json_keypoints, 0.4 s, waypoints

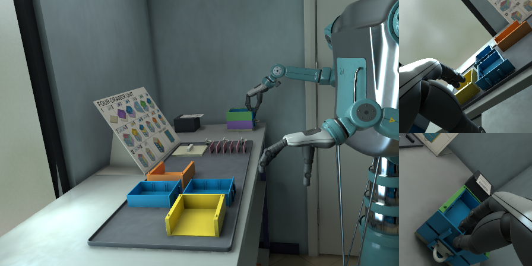R 349 -594 891, 11 -4 -99, 97 -20 11, 0, tips 16 39 125, 21 54 126, 5 53 126. L 388 243 883, 42 0 -91, -91 0 -42, 96, tips 15 12 123, 21 -106 124, 4 -106 125. Base. Camera 550 993 1184, 5 -97 -23, -100 -2 -9
{"right": {"points": [335.6, -588.9, 1010.0, 338.8, -592.0, 889.6, 358.3, -595.9, 891.9], "thumb": [15.8, 39.2, 124.9], "index": [21.5, 54.4, 125.5], "middle": [4.8, 53.3, 126.3]}, "left": {"points": [337.2, 242.8, 991.6, 335.2, 243.2, 858.3, 440.4, 243.2, 907.1], "thumb": [15.2, 12.0, 123.1], "index": [21.2, -105.7, 124.2], "middle": [4.1, -106.2, 125.3]}, "base": [0.0, 0.0, 0.000]}

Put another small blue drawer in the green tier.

{"right": {"points": [337.5, -588.7, 1009.5, 333.5, -590.8, 888.6, 364.3, -597.0, 891.8], "thumb": [15.6, 30.3, 123.9], "index": [21.7, 63.5, 125.1], "middle": [4.7, 62.5, 125.9]}, "left": {"points": [337.6, 242.6, 991.9, 335.5, 243.0, 858.7, 440.7, 243.0, 907.5]}, "base": [0.0, -0.1, 0.000]}
